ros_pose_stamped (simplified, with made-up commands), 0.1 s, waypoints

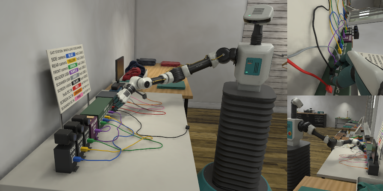R 483 -761 851, 25 -63 -74, 95 31 6, 7, tips 14 31 124, 16 62 126, 7 45 62, -11 43 55, -22 42 50. Base. Camera 1624 -132 1325, -89 -35 -28, -37 93 2
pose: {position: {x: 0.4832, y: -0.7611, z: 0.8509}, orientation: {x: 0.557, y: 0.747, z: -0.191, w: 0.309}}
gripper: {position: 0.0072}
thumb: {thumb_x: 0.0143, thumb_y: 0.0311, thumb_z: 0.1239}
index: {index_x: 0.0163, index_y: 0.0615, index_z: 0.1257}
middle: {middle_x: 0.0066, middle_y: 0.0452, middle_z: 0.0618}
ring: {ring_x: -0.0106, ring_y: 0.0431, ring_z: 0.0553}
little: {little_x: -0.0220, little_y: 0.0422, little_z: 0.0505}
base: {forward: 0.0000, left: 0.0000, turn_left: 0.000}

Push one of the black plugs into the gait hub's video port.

pose: {position: {x: 0.4830, y: -0.7618, z: 0.8501}, orientation: {x: 0.555, y: 0.748, z: -0.192, w: 0.308}}
gripper: {position: 0.0000}
thumb: {thumb_x: 0.0165, thumb_y: 0.0459, thumb_z: 0.1194}
index: {index_x: 0.0182, index_y: 0.0464, index_z: 0.1206}
middle: {middle_x: 0.0066, middle_y: 0.0452, middle_z: 0.0617}
ring: {ring_x: -0.0107, ring_y: 0.0432, ring_z: 0.0551}
little: {little_x: -0.0224, little_y: 0.0422, little_z: 0.0498}
base: {forward: 0.0003, left: -0.0006, turn_left: 0.000}
